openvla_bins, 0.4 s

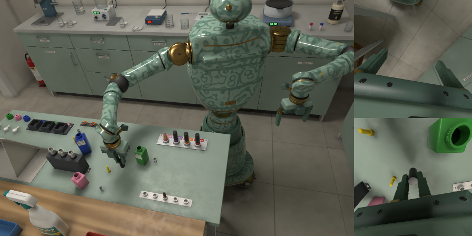R -250 190 1110, 9 71 70, 97 10 -23, 20. L 503 12 1103, 10 71 69, 99 -15 2, 110. Base. Camera 952, -9 -72 -69

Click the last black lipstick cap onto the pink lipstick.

152 70 104 128 128 128 0 128 128 128 128 128 128 255 128 128 128
